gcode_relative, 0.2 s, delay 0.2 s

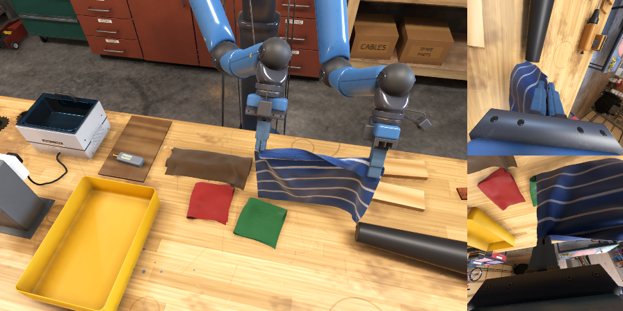R 634 87 1155, 61 -7 -79, 10 99 0, 2. L 659 369 1122, 58 -5 -81, 81 -7 59, 7. Camera 1181 131 1799, -61 -13 -78, -16 99 -4

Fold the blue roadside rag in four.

T1 G91 G1 X-7.9 Y0.5 Z-12.2 A0.2 B0.5 C0.0 S0.0
T2 G91 G1 X-6.3 Y1.6 Z-12.3 A0.1 B0.5 C0.0 S6.3
